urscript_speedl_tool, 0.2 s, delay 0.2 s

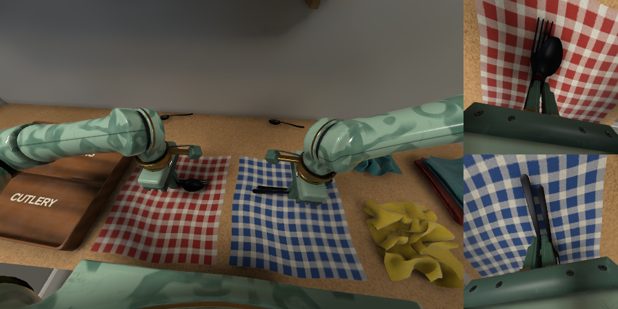R 164 401 159, -1 100 0, 10 0 99, 6. L -164 403 188, -1 100 0, -10 0 -100, 6. Base. Head 6 54. Camera 1251, 0 81 58, 100 0 0

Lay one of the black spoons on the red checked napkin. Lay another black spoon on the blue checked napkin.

speedl(in_tool([0.000, 0.002, 0.020, 0.00, 0.00, 0.00]), a=5) # right
rq_move(243) # right
speedl(in_tool([0.002, -0.004, 0.021, 0.00, 0.00, 0.00]), a=5) # left
rq_move(243) # left
set_base([0.000, 0.000, 0.00])
set_head([0.00, 0.00])
